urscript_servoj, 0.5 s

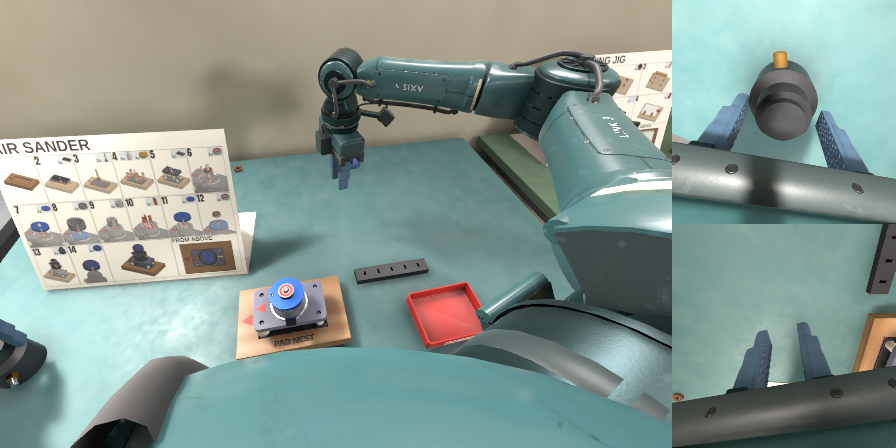R joints 89 52 -91 93 -91 88 -42, 499 -280 153, 1 0 -100, -99 12 -1, 28. L joints 90 57 -109 84 -87 72 -152, 495 369 70, -1 0 -100, 3 -100 0, 70. Torso joints 461. Base. Head -30 48. Camera 98 -39 528, 58 -33 -74, -50 -87 0
servoj([1.5463, 0.9068, -1.5841, 1.6145, -1.5900, 1.5306, -0.7397]) # right
rq_move(191) # right
servoj([1.5790, 0.9988, -1.8994, 1.4709, -1.5263, 1.2595, -2.6460]) # left
rq_move(93) # left
set_torso([0.461])
set_base([0.000, 0.000, 0.0000])
set_head([-0.5237, 0.8383])

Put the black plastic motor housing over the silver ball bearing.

servoj([1.5778, 0.9996, -1.9002, 1.4746, -1.5358, 1.2564, -2.6396]) # left
rq_move(183) # left
set_base([0.000, 0.000, 0.0003])
